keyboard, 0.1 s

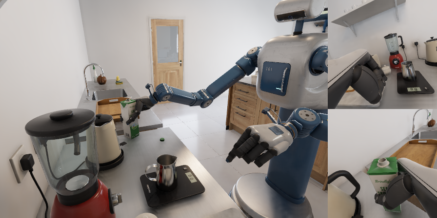R -235 403 971, -54 68 -50, -68 0 73, 41, tips 22 34 175, 29 90 176, 6 102 178, -18 105 173, -39 104 155. L 220 369 522, -67 74 1, 61 55 56, 0, tips 30 -63 114, 25 -67 177, 9 -62 105, -14 -57 94, -32 -55 85. Camera 522, -1 33 94, 100 3 0

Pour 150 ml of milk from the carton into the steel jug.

R> d6 r12 s6 i1 q1 x15
